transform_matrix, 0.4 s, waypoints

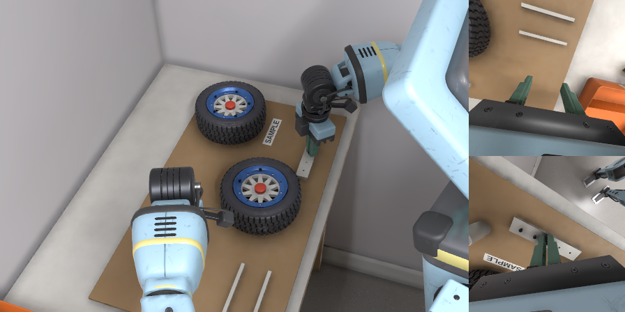R 532 -228 33, 1 0 -100, -88 47 0, 5. L 515 245 148, 0 0 -100, -33 94 1, 57. Base. Camera 43 627 1078, 45 -51 -74, -78 -63 -4
right matrix: -0.470 -0.882 0.006 0.532 -0.882 0.470 0.004 -0.228 -0.007 -0.004 -1.000 0.033; gripper: 0.005
left matrix: -0.944 -0.331 -0.005 0.515 -0.331 0.944 0.005 0.245 0.003 0.006 -1.000 0.148; gripper: 0.057
base: 0.000 0.000 0.000

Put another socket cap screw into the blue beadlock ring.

right matrix: -0.471 -0.882 0.006 0.531 -0.882 0.471 0.004 -0.226 -0.006 -0.004 -1.000 0.068; gripper: 0.000
